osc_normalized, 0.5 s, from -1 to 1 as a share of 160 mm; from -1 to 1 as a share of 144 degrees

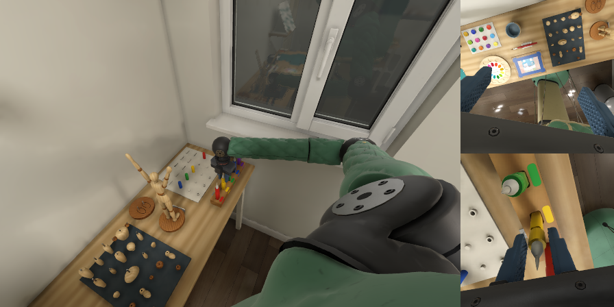R 634 -389 898, 0 0 -100, -94 -35 0, 28. L 563 309 1551, 0 0 -100, 0 -100 0, 110. Base. Head -37 43. Camera 128 -50 1652, 58 -43 -69, -60 -80 0

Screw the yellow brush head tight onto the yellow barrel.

[-0.001, 0.003, -0.002, 0.001, -0.001, 0.426, 0.49, 0.000, 0.000, 0.000, 0.000, 0.000, 0.000, -1.00, 0.000, 0.000, 0.000, 0.000, 0.000]
